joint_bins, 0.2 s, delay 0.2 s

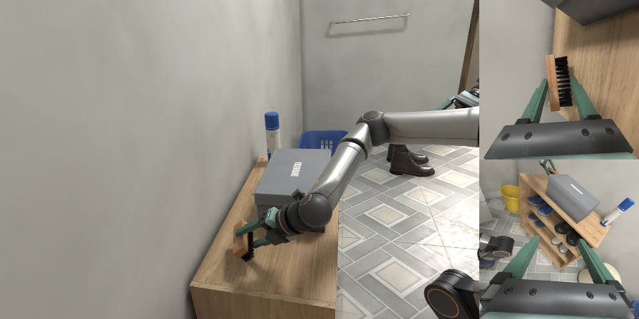R joints 24 25 -16 131 -107 83 -38, 377 -30 183, 22 84 -50, 96 -9 28, 80. L joints 83 19 110 91 152 77 -169, 396 687 65, 71 35 -61, -33 -59 -73, 45. Torso joints 123. Camera -194 968 586, 82 -39 -42, -47 -87 -11

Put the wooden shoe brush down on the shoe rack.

128 128 128 128 128 128 128 255 125 129 131 126 130 127 127 113 128
